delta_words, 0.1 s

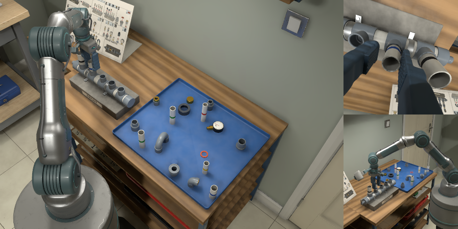R -365 1055 1152, 0 100 0, -76 0 65, 37. Base. Camera 1209, 1 78 63, 100 -1 0

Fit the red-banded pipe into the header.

R left 1 up 4 B500500500
